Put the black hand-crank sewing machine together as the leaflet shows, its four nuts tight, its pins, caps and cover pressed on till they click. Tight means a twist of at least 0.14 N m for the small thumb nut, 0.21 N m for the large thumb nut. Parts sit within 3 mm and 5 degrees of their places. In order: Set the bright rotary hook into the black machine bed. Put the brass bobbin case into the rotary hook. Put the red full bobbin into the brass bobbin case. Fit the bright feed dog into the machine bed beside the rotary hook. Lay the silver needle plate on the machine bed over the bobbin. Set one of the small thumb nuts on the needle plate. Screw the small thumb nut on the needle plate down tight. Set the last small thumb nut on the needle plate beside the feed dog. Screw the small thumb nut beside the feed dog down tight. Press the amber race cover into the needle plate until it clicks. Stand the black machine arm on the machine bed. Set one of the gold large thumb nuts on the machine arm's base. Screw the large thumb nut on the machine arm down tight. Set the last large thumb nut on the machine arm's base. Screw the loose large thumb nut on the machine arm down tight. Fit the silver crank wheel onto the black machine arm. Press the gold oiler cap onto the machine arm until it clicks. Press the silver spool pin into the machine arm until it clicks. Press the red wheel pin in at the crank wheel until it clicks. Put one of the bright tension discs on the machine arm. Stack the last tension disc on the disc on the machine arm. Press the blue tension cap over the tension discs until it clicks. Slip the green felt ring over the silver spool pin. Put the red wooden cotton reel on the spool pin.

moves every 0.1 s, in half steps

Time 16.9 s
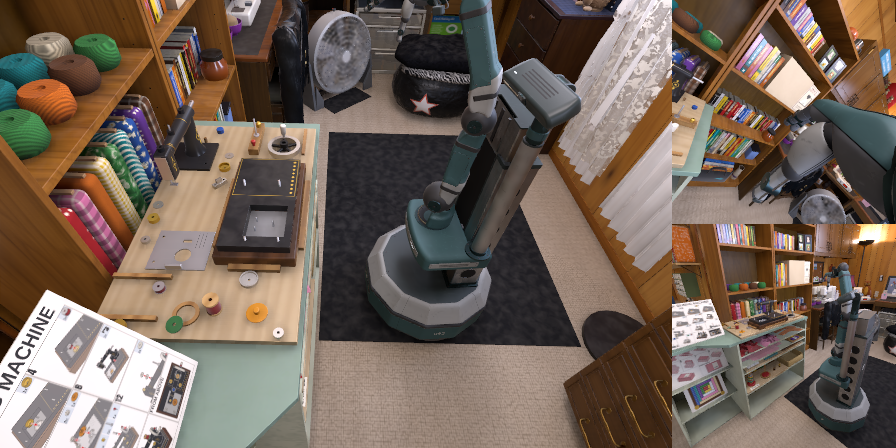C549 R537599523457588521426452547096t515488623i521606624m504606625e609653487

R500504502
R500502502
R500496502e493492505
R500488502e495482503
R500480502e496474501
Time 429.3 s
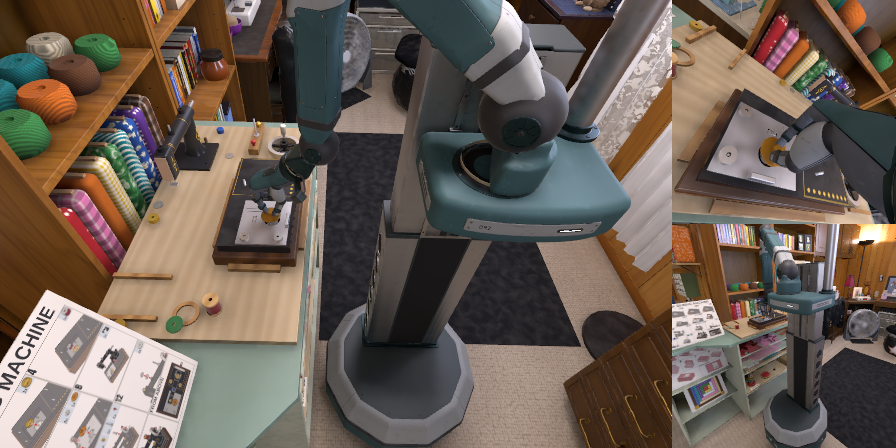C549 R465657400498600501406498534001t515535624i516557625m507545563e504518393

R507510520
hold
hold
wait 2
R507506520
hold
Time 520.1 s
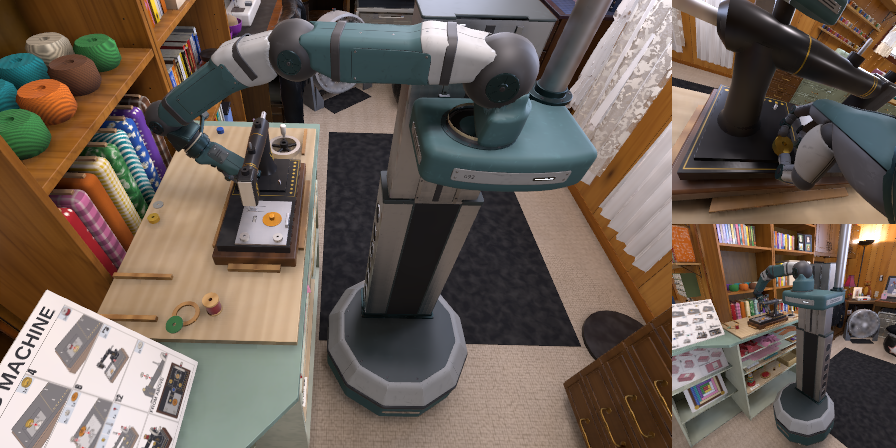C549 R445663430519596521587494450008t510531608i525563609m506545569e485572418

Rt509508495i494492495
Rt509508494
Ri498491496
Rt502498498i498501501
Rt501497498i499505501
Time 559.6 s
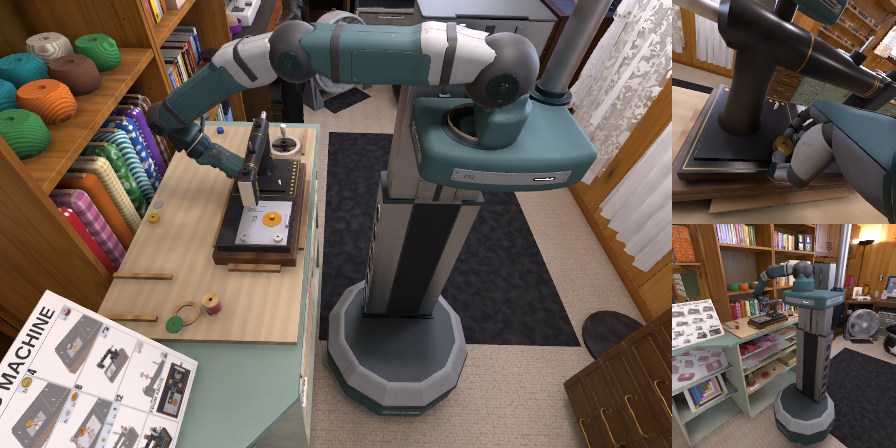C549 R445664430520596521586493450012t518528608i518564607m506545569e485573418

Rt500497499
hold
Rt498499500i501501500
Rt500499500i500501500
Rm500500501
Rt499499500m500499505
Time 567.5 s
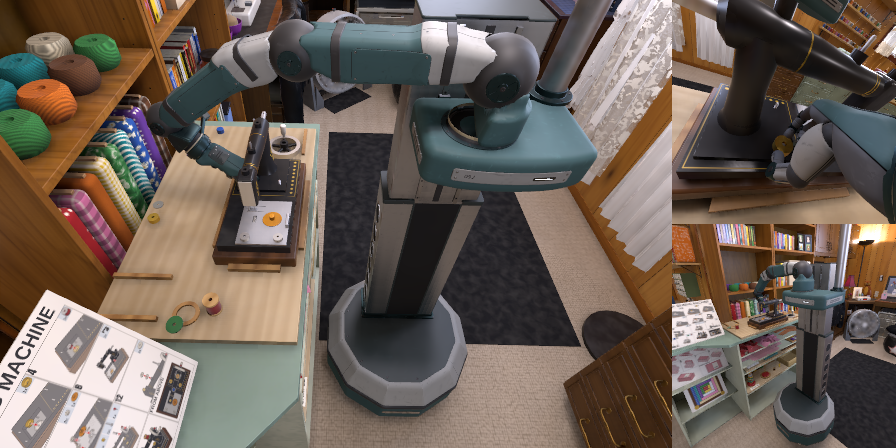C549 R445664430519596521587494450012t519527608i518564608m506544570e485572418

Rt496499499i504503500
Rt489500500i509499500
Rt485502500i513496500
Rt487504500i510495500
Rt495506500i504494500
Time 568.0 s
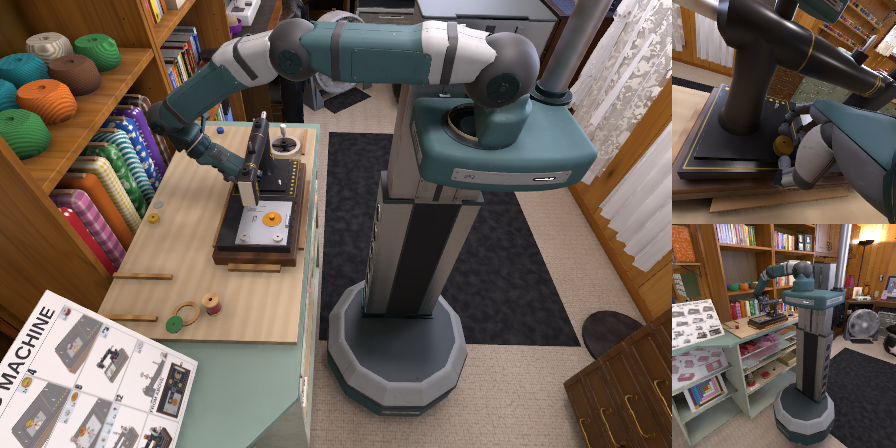C549 R445664430519596521587494450014t507526607i528566608m506544570e485572418

Rt503510499i498491498
Rt507513497i494488496
Rt509511498
Rt508508498i494492496
hold
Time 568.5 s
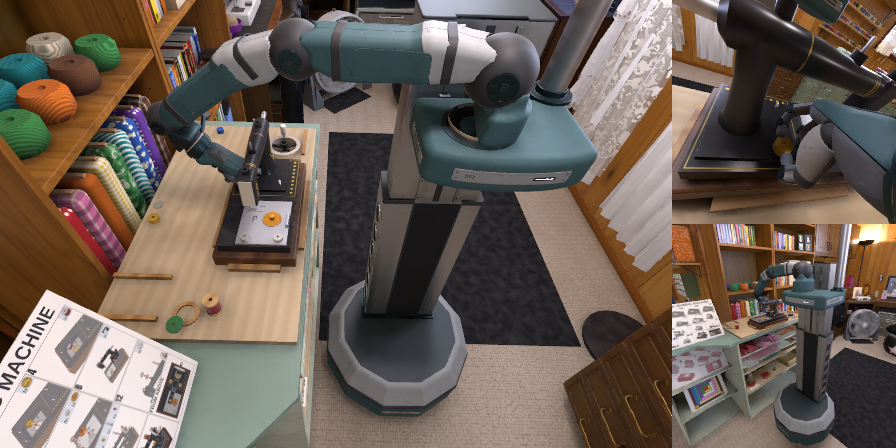C549 R445664430518596521587494450005t506532607i529560608m506544570e485572418

Rt509507496i494493495
Rt510507496i494493495
Rt511507496i493492495
Rt510507495
Rt509508495i495490495
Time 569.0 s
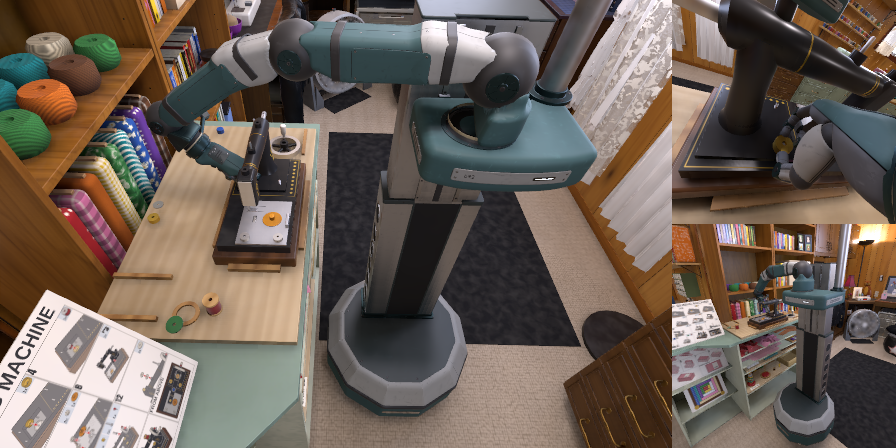C549 R445663430519596521587494450009t513530608i522565609m506544570e485572418

Rt508509494
R502504508500500500500t504498498i497500500
Rt504497499i498503500
Rt504497499i499505500
Rt500498499i502504500
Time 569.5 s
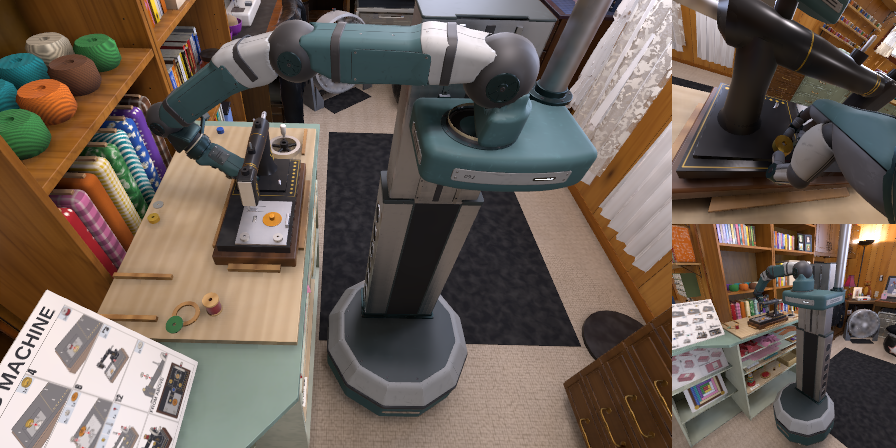C549 R445664430519596521587494451014t518526607i517567608m506544570e485573418

Rt492499500i507501500
Rt486502500i512497500
Rt485503500i512495500
Rt492505499i507494499
Rt500508499i500492498
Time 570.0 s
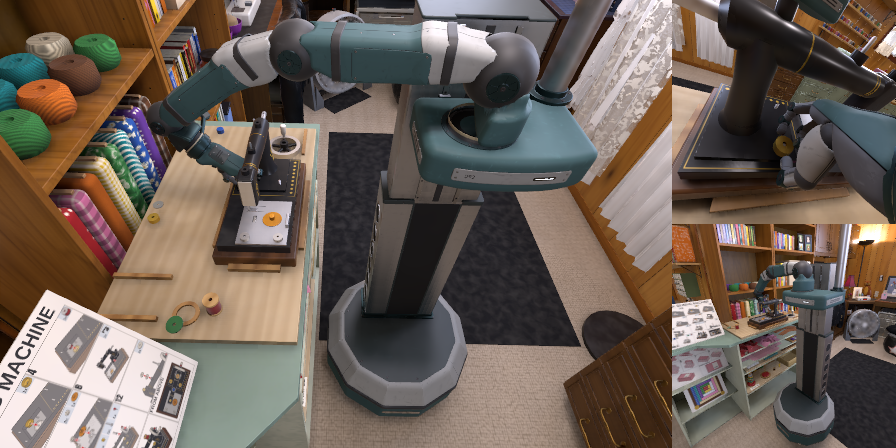C549 R445664430519596521587494450012t504528607i531564608m506544570e485572418

Rt507512498i495489496
Rt508513497i494489496
Rt508508498
Rt509507498i494492496
Rt509507497i493492495
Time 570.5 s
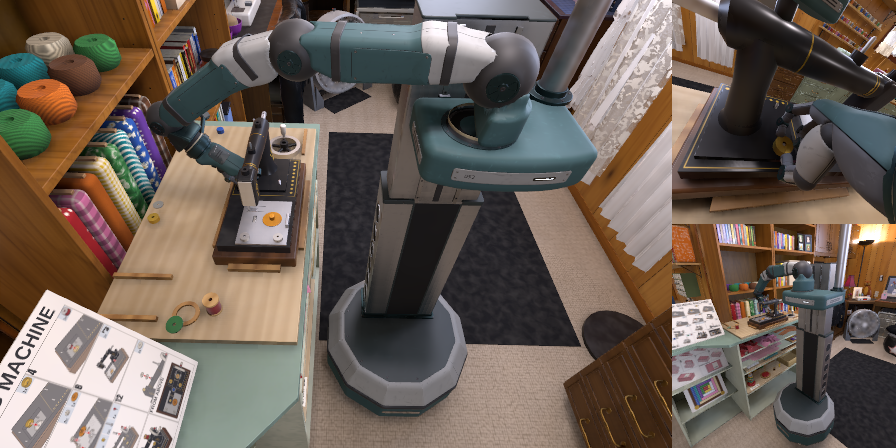C549 R445664430519596521587494450005t507532607i529561608m506544570e485572418

Rt510507496i493493495
Rt511507496i493492495
Rt512507496i494491495
Rt511507495i494490495
Rt511508495
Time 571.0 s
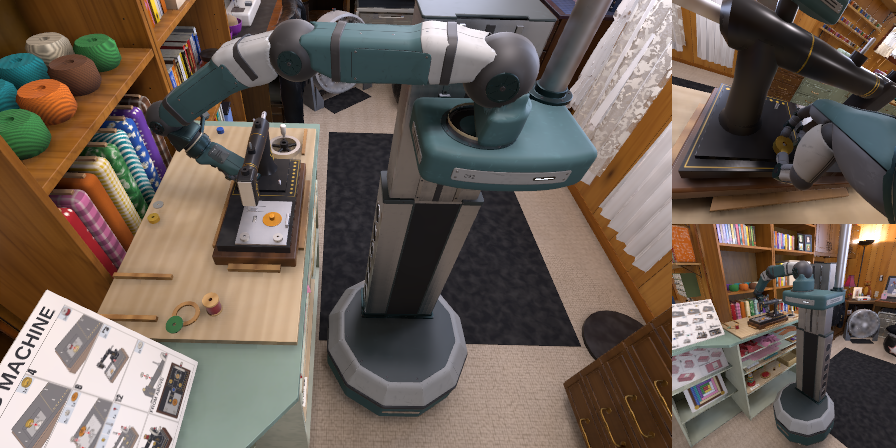C549 R445663430519596521587494451010t513530608i521565609m506544570e485572418

hold
Rt506497499i498501499
Rt505496499i499504500
Rt502496499
Rt497498500i505503500
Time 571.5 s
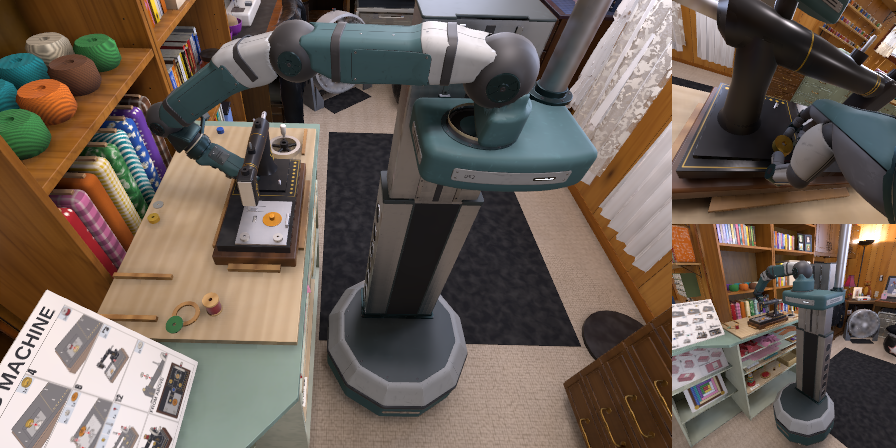C549 R445664430519596521587494451016t519525607i517568609m506544570e485573418

Rt489501500i511499500
Rt486503500i514496499
Rt488505500i509495500
R500502508t496507499i502493498
Rt504511498i496490497
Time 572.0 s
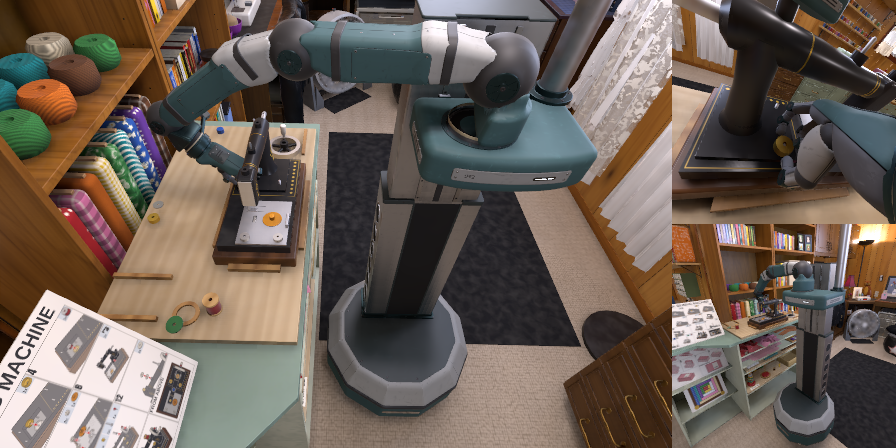C549 R445664431519596521587494450009t504529607i530562608m506544570e485572418

Rt508513497i494488496
Rt508509498i494491497
Rt508508497i494492496
Rt508508497
Rt509508496i494492495
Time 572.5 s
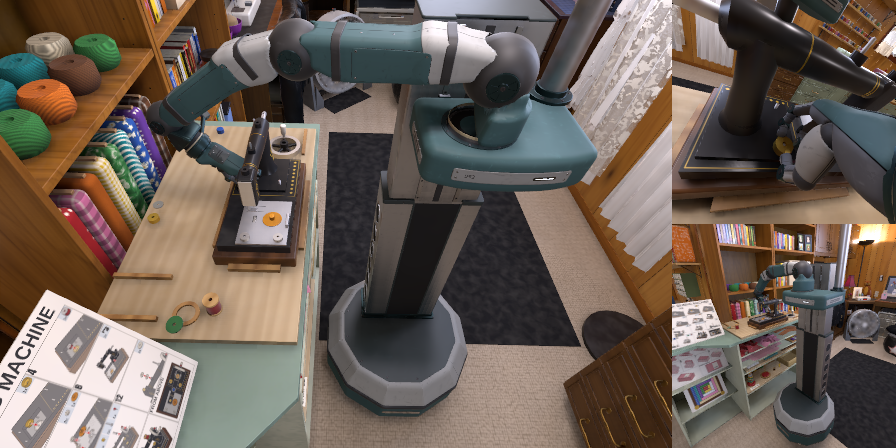C549 R445663431519596521587494450006t507532607i528561609m506544570e485572418

Rt510507496i494492495
Rt511507496i493492495
Rt511507496
Rt512508496i496490495
hold
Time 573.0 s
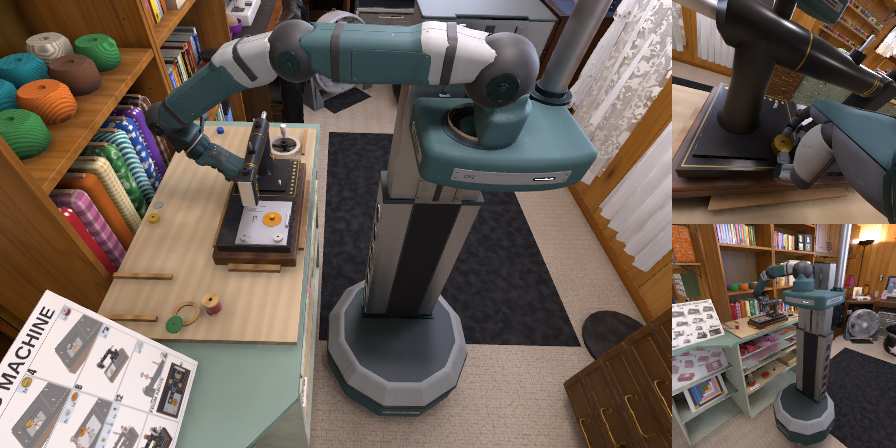C549 R445664430519596521587494451009t513531607i519564609m506544570e485572418

Rt508497500i498500499
Rt506495499i498504499
Ri499505500
Rt501497500i502504500
Rt496499500i509501500
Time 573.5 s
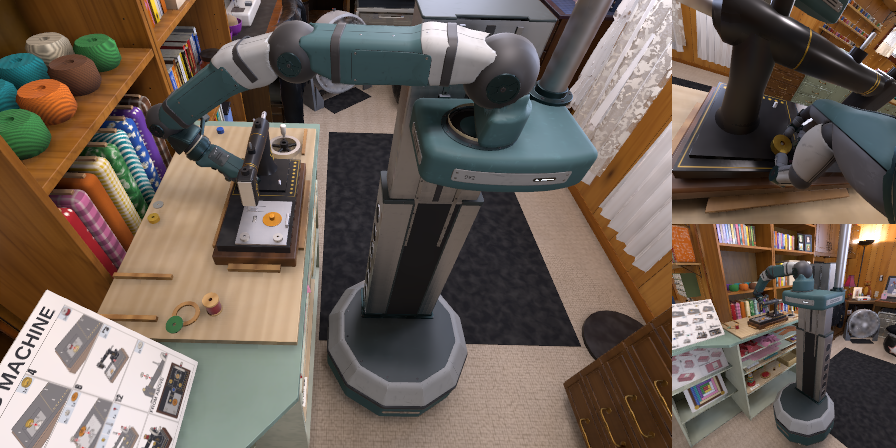C549 R445664429519596521587494451015t513527606i519568608m506544570e485573417

Rt491501501i513497500
Rt489502500i511495500
Rt494505500i505493499
Rt501509499i498491498
Rt507512498i494489496
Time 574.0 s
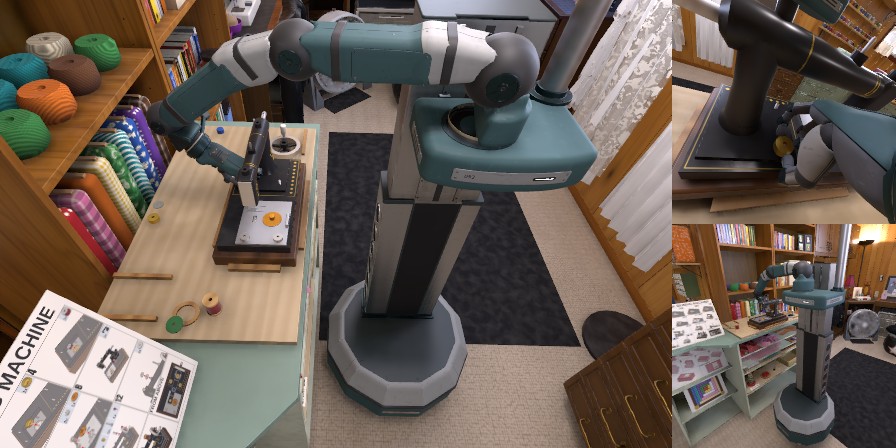C549 R445664430519596521587494450006t505532606i530561608m506544570e485572418

Rt509509498i494490496
hold
Rt509507497i495492496
Rt509507497i494492496
Rt510507496i493492495
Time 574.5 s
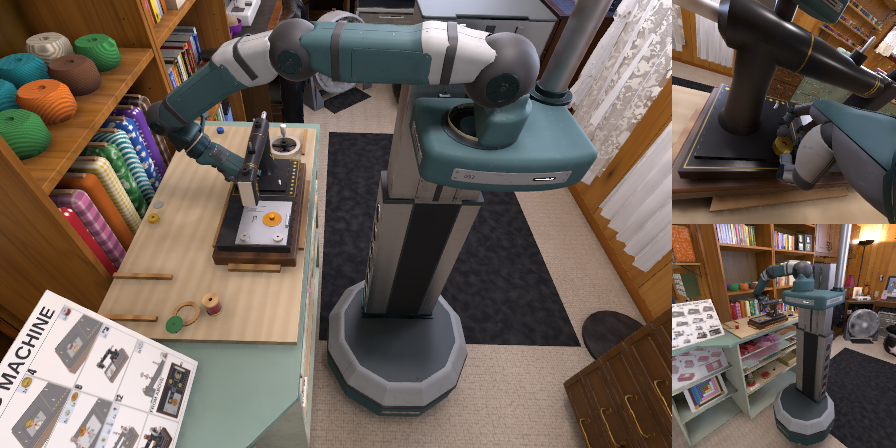C549 R445664430519596521587494450006t508532607i527562609m506544570e485572418

Rt510507496i493492495
Rt511507496i494491495
Rt511507496i495490495
Rt511508496
Rt508507496i499489495
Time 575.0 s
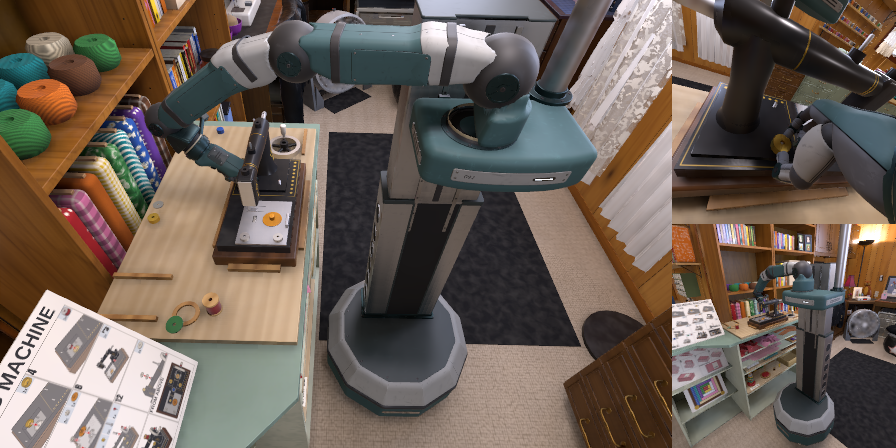C549 R445664430519596521587494451008t513531607i518564609m506544570e485573417

Rt507503498i501495497
Rt506498499i500502499
Rt506495500i499506500
Ri499505500
hold
